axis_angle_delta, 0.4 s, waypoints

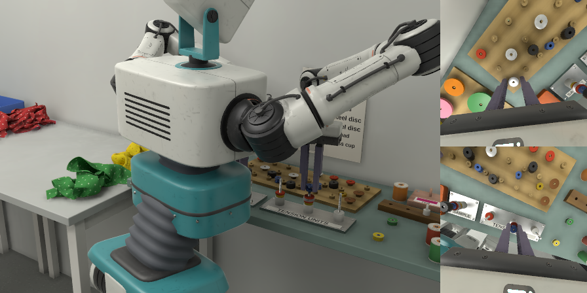R 318 -124 79, 0 0 -100, 45 -89 0, 17. L 367 178 28, 0 0 -100, -45 -89 0, 37. Base. Camera -616 -873 585, 62 72 -33, 76 -65 0

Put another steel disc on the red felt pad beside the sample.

right position: 0.0 0.0 -1.5; gripper: 3.2
left position: 0.0 0.0 0.0; gripper: 2.2
base: 0.0 0.0 0.0
